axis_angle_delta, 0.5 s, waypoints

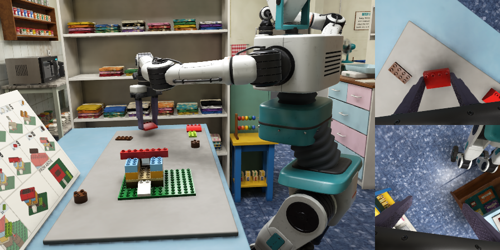R 341 -378 1080, 0 0 -100, 0 100 0, 128. L 594 172 897, 1 0 -100, -12 -99 0, 63. Base. Camera -353 1082 1222, 61 -75 -25, -78 -62 -3

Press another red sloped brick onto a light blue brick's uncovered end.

right position: 0.0 0.0 0.0
left position: -11.8 13.8 5.3; rotation: 0.00 0.04 -1.00 14.3; gripper: 5.3
base: 0.0 0.0 0.0
